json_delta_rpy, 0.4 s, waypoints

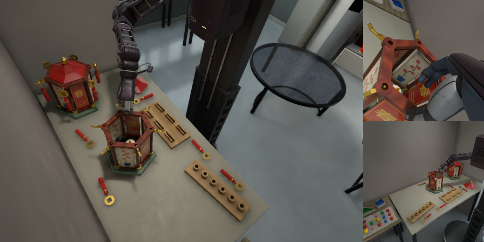R 447 33 251, 6 6 -100, 62 78 9, 42, tips 12 12 105, 20 67 105, 5 67 105, -8 34 55, -18 33 49. Base. Camera 692 555 910, -45 -43 -78, -79 60 12

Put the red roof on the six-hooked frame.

{"arm": {"position": {"x": -0.3, "y": -0.6, "z": 9.0}, "rotation": {"roll": -0.1, "pitch": 0.1, "yaw": 0.0}, "thumb": {"thumb_x": 0.1, "thumb_y": -0.2, "thumb_z": 0.0}, "index": {"index_x": 0.0, "index_y": 0.2, "index_z": 0.0}, "middle": {"middle_x": 0.1, "middle_y": -0.6, "middle_z": -0.1}, "ring": {"ring_x": -0.1, "ring_y": 0.1, "ring_z": -0.1}, "little": {"little_x": 0.1, "little_y": 0.0, "little_z": 0.6}}}
